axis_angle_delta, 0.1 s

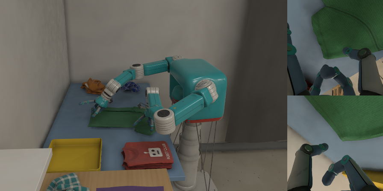R 652 36 81, 59 2 -81, -4 100 0, 43, tips 0 -28 123, -17 0 79, 0 28 124, -98 0 106. L 315 157 43, -1 0 -100, -3 -100 0, 46, tips 0 30 123, 99 0 106, 0 -29 123, 17 0 79. Base. Camera 581 1445 786, -15 -91 -38, -99 15 4

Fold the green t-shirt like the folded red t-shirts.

right position: 0.1 -0.2 0.0; rotation: 0.15 0.61 -0.78 0.2; gripper: 4.3; thumb: 0.0 0.0 0.0; index: 0.0 0.0 0.1; middle: 0.0 -0.1 0.0; ring: 0.0 0.0 0.0
left position: 0.2 -0.1 0.0; rotation: -0.48 0.43 -0.77 0.1; gripper: 4.6; thumb: 0.0 0.0 0.0; index: -0.1 0.0 0.0; middle: 0.0 -0.1 0.0; ring: 0.0 0.0 0.1
